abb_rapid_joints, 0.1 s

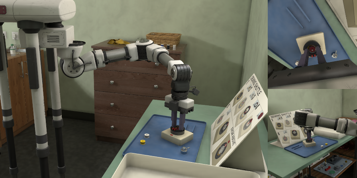R joints -17 101 95 95 80 84 60, 704 -270 65, 1 0 -100, 67 -74 1, 26. Torso joints 572. Base. Camera 478 -1351 558, 4 95 -30, 100 -3 2
MoveAbsJ [-17.4,100.7,94.6,95.5,80.2,84.3,60.5], vmax, fine, tool0;
g_MoveTo 25.8;
Set_torso [572.5];
Set_base [0.0,0.0,0.0];

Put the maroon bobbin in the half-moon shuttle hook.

g_MoveTo 34.3;
